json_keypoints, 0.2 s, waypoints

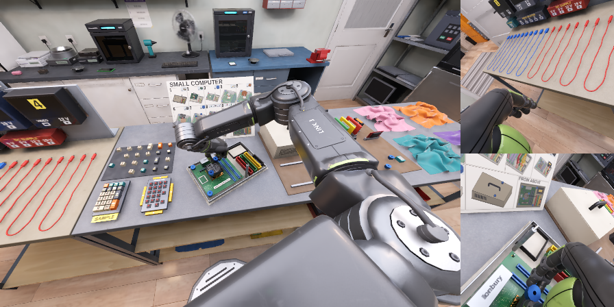R 488 -180 80, 0 0 -100, 26 -97 -1, 14, tips 14 29 124, 23 58 125, 7 57 125, -10 41 58, -21 40 53. L 349 470 219, 0 0 -100, -82 -57 0, 96, tips 15 12 123, 21 -106 124, 4 -106 125, -13 -107 122, -28 -104 102. Base. Head -28 48. Camera 92 -35 574, 59 -32 -74, -47 -88 0
{"right": {"points": [488.0, -180.4, 200.4, 483.4, -163.5, 80.5, 492.1, -196.1, 80.3], "thumb": [14.4, 28.7, 124.5], "index": [23.3, 57.6, 125.3], "middle": [6.6, 57.4, 125.4], "ring": [-9.7, 40.9, 57.8], "little": [-21.4, 40.3, 52.6]}, "left": {"points": [349.4, 470.4, 339.2, 301.2, 437.1, 219.5, 396.7, 503.0, 219.0], "thumb": [15.1, 12.0, 123.1], "index": [21.1, -105.7, 124.2], "middle": [4.0, -106.2, 125.3], "ring": [-12.5, -106.9, 121.5], "little": [-28.1, -104.4, 102.2]}, "base": [0.0, 0.0, 0.000], "head": [-0.490, 0.837]}

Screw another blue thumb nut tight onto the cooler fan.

{"right": {"points": [487.8, -179.4, 200.6, 489.4, -169.7, 80.6, 485.5, -189.3, 80.6], "thumb": [16.9, 45.8, 119.4], "index": [21.8, 50.3, 122.7], "middle": [5.9, 48.7, 121.6], "ring": [-9.7, 41.4, 56.7], "little": [-21.2, 40.8, 52.1]}, "left": {"points": [349.4, 470.7, 339.1, 301.1, 437.3, 219.5, 396.6, 503.1, 218.8]}, "base": [0.1, 0.2, 0.000]}
